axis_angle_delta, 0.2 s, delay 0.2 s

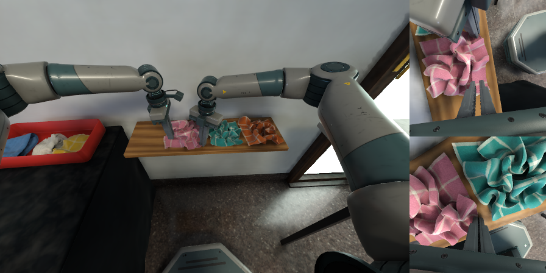R 586 -44 15, -8 9 -99, -59 -81 -3, 2. L 609 96 57, 0 -10 -100, -100 8 -1, 10. Base. Head -6 46. Camera 135 -8 524, 69 -7 -72, -10 -100 0

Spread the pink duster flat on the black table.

right position: 0.0 0.0 -0.3; rotation: -0.64 0.73 0.24 0.1; gripper: 0.0
left position: -0.8 2.7 1.2; rotation: -0.05 -0.02 -1.00 18.4; gripper: 2.4
base: 0.0 0.0 0.0
